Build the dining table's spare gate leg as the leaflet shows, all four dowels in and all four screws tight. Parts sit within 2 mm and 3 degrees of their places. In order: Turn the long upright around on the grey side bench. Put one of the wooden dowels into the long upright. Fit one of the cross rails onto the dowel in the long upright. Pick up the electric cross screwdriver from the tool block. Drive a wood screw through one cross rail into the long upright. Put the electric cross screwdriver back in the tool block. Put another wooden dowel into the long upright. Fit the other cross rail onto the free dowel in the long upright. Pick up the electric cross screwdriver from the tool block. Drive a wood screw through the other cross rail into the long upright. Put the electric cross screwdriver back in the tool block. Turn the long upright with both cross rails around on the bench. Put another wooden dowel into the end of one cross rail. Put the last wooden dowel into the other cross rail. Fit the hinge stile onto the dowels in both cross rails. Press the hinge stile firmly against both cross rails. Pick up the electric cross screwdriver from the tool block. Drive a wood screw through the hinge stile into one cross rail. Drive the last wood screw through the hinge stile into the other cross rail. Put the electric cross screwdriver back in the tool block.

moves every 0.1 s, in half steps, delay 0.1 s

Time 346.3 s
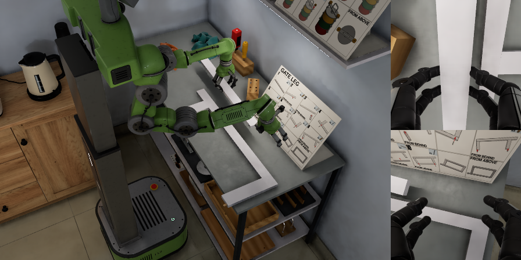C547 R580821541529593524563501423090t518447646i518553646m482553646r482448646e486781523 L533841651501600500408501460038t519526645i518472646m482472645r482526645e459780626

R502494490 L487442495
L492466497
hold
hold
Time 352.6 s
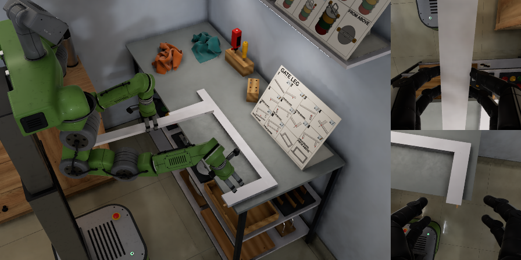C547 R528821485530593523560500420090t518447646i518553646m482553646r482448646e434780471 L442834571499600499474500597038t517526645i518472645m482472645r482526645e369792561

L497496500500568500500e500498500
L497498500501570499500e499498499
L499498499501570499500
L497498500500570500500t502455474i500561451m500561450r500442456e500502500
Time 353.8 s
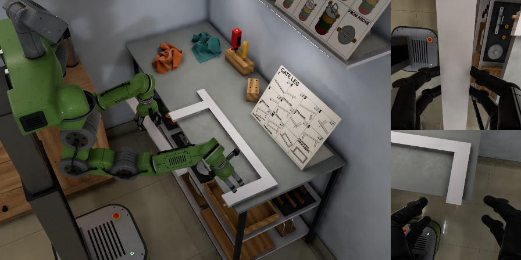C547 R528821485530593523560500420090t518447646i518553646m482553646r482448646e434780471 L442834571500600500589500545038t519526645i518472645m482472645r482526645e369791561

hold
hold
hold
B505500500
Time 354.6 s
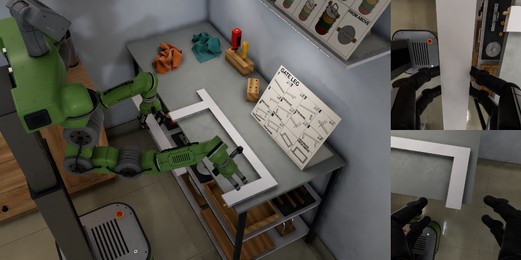C547 R535820490530592523560500420090t518447646i518553646m482553646r482448646e442780476 L449833575500600501590500544038t519526645i518472645m482473645r482526645e377792566

B551505501
B555505501
B556504501
B554504500
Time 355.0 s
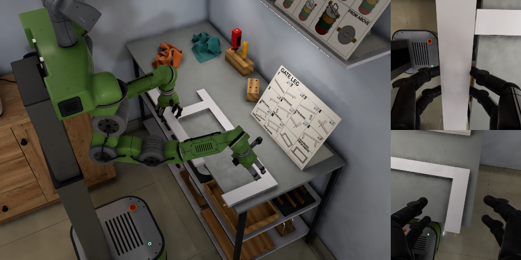C547 R553821501530593523560500420090t518447646i518553646m482553646r482448646e456780485 L467834587499600500590501544038t519526645i518472645m482473645r482526645e391792575

B550504500
B544504500
B536503500
B527502500
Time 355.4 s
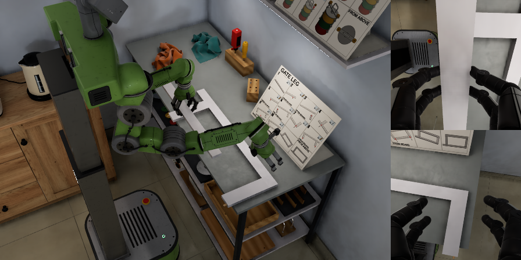C547 R570821512529593523560500420090t518447646i518553646m482553646r482448646e474780496 L485834597499600500590501544038t519526645i518472645m482473645r482526645e409792586

B516501500
Lt499456474i500561450
L494494497
hold
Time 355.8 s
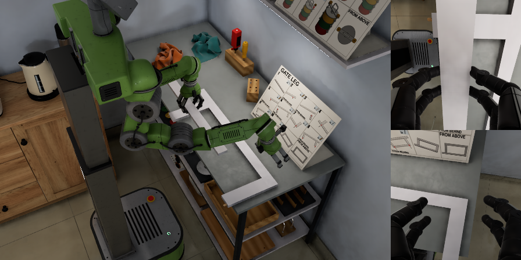C547 R575821515530593523560500420090t518447646i518553646m482553646r482448646e480780500 L489834600499600500590501544038t519526645i518472645m482472645r482526645e415791590

hold
hold
hold
hold
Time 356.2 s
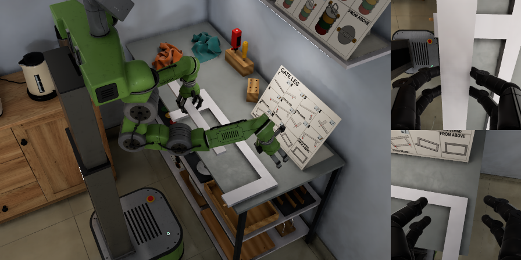C547 R575821514530593523560500420090t518447646i518553646m482553646r482448646e481780500 L489834600499600500590500544038t518526645i518472645m482472645r482526645e416791590

hold
hold
hold
R485518490496504507500t500501500i500499500m500499500 L494504473
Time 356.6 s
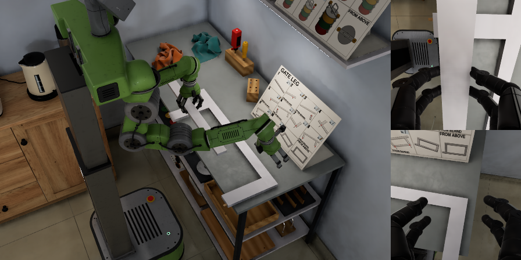C547 R575821514530593523560500420090t518447646i518553646m482553646r482448646e481780500 L489834600499600500590500544038t518526645i518472645m482472645r482526645e416791590

R472542482491508514500t500497500i500503500m500503500r500497500 L493512443
R457566472487512521500 L490520413
R447578464485516525500 L487522395
R443584460483518529500 L483524382
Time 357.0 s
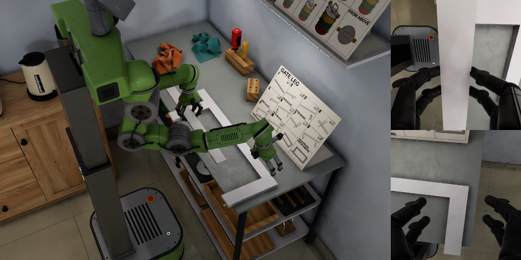C547 R568831510520597514555501416094t518445646i518555646m482555647r482445646e479781500 L488837587499600501590500544038t518526645i518472645m482472645r482526645e413792588

R446582460482516528500 L483526376499502499500
R454570469484514523500 L485528375
R464552476488512517500 L484530381
R479528487493506510500 L487530395
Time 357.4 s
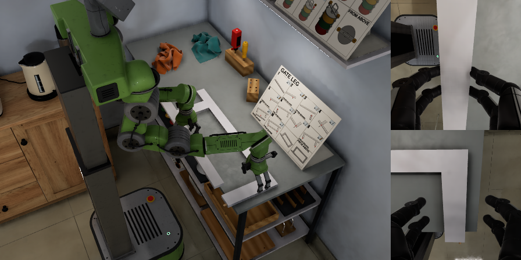C547 R557848501502600501544500410095t518444646i518555646m482555647r482445646e478784500 L485844558500600501590500543038t518526645i518472645m482472645r482526645e414794585

L487534416
L492538445
R497498500500500500500 L494544470
L496546490
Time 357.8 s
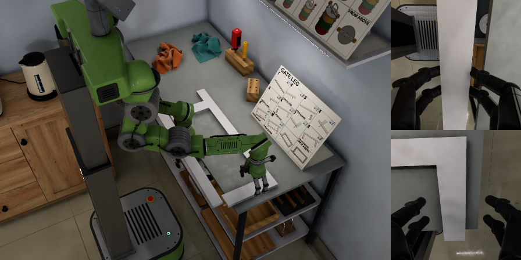C547 R556850500500600500543500410095t518444646i518555646m482555647r482445646e479784500 L483853545500600501590500543038t518526645i518472645m482472645r482526645e416796582

L499544499
L499536501
L499528501499500499500
L499514501
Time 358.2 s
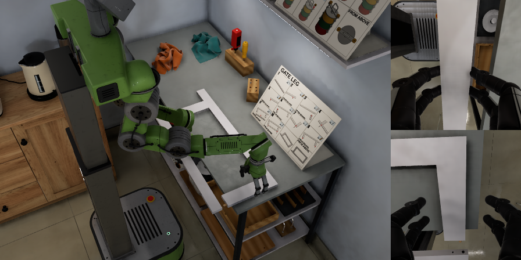C547 R556850500500600500543500410095t518444646i518555646m482555647r482445646e479784500 L483861544499600501590500543038t518526645i518472645m482472645r482526645e416798582

hold
hold
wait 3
L497498503
hold
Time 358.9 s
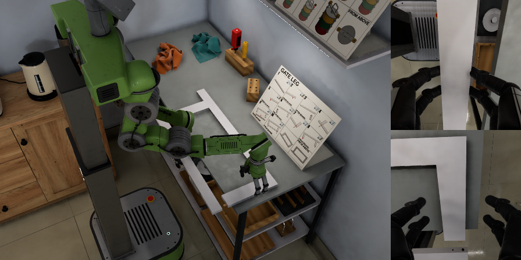C547 R556850500500600500543500410095t518444646i518555646m482555647r482445646e479784500 L483862544500600500590500543038t518526645i518472645m482472645r482526645e416799582

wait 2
R497498503
R494498505 L496498504 B500498500
R493498510 L493498510 B501495500
R490498512 L490496512 B501492500
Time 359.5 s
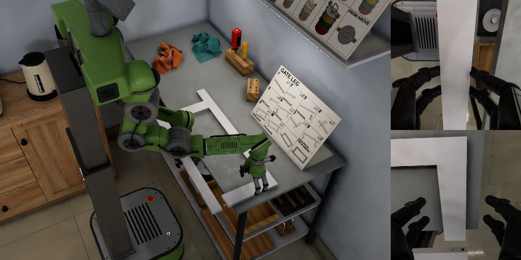C547 R556850501500600500543500410095t518444646i518555646m482555647r482445646e479784500 L483862545500600500590500543038t518526645i518472645m482472645r482526645e416799583

R490498515 L490496515 B501491500
R487498518 L487498518 B501489500
R484498521 L484498521 B501487500
R482498525 L482498525 B501485500
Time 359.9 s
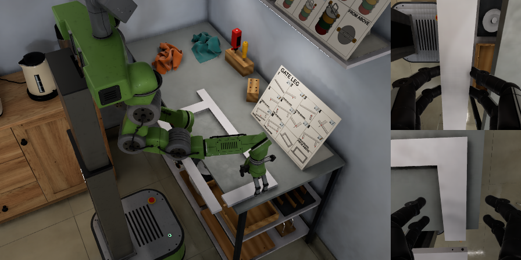C547 R556850501500600500543500410095t518444646i518555646m482555647r482445646e479784498 L483862545500600500590500543038t518526645i518472645m482472645r482526645e415799581

R481500526 L481498526 B502485500
R481498526 L481498526 B502484500
R481500526 L481498526 B502484500
R482498528 L484498526 B502484501
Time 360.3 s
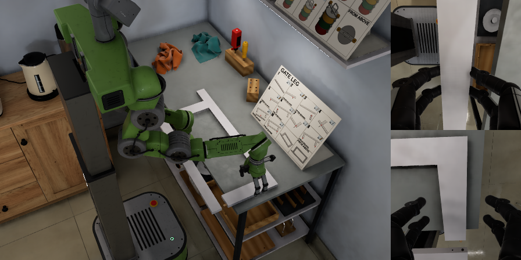C547 R556850501500600500543500410095t518444646i518555646m482555647r482445646e479784494 L483862545500600500590500543038t518526645i518472645m482472645r482526645e413799579

R482498525 L482496525t500456475i501560450m501560450r501441456 B502485501
R484498523 L484498523 B501486500
R484498521 L484498521 B501488500
R485498519 L487498518 B501490500
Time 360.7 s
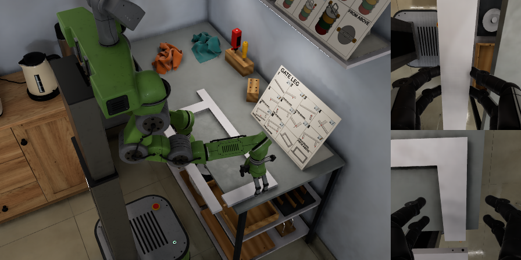C547 R556850501500600500543500410095t518444646i518555646m482555647r482445646e480784488 L483862545500600500590500543038t518526645i518472645m482473645r482526645e412799575

R487498515 L487498515 B501492500
R491498511 L490498512 B501493500
L494498508
R497498503
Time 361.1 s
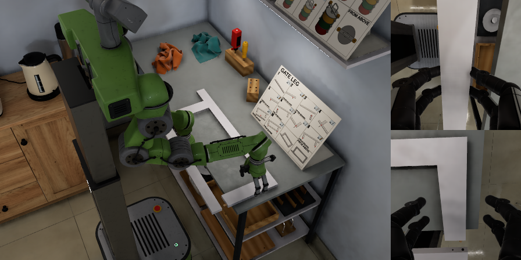C547 R556850501500600500543500410095t518444646i518555646m482555647r482445646e480784487 L483862545500600500590500543038t518526645i518472645m482473645r482527645e411799573

R497498503
hold
hold
hold
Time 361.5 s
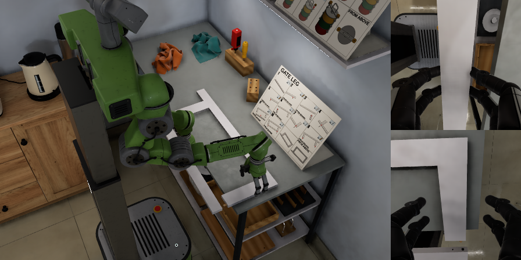C547 R556850501500600500544500410095t518444646i518555646m482555647r482445646e480784487 L483862545500600500590500543038t518526645i518472645m482473645r482527645e411799573

hold
R499498520500486500500t500506500i500496500m500496500r500504500
R499496542500470500500t500508500i500494500m500495500r500506500e507508510
R498494565500456500500m500495500
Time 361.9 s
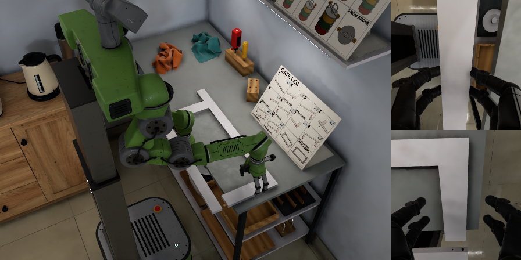C547 R556850503500600500547500412094t518445646i518555646m482555647r482446646e481784487 L483862545500600500590500543038t518526645i518472645m482473645r482527645e411799573

R499494578500448500500t500502500i500494500m500495500r500506500
R498492589500442500500i500495500m500495500
R495494592501440499500t500500501
R494494593503438500500t500502500
